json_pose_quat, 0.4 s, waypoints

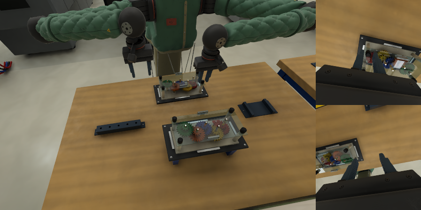R 622 -300 181, 0 0 -100, -4 -100 0, 60. L 651 -9 105, 0 0 -100, -4 -100 0, 25. Camera 1126 -302 587, -61 8 -79, 19 98 -5
{"right": {"position": [0.622, -0.300, 0.181], "rotation": [0.000, -1.000, 0.021, -0.001], "gripper": 0.060}, "left": {"position": [0.651, -0.009, 0.105], "rotation": [0.000, -1.000, 0.022, 0.000], "gripper": 0.025}}

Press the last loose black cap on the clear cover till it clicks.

{"left": {"position": [0.651, -0.009, 0.113], "rotation": [0.000, -1.000, 0.022, 0.002]}}
